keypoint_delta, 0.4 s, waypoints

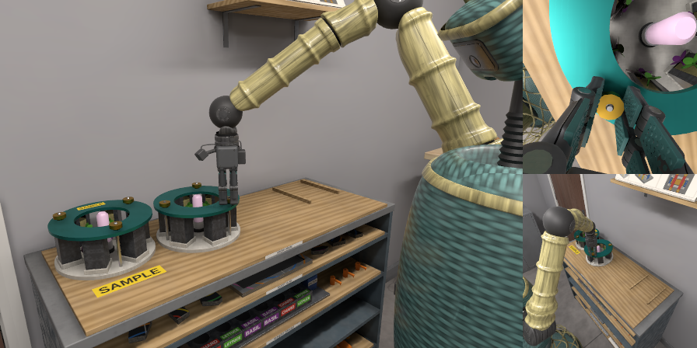R -92 342 956, 0 100 0, -8 0 100, 25. Base. Camera 1362, 0 28 96, 100 0 0

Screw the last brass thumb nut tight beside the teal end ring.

R501499500499501487498500515 B500500500
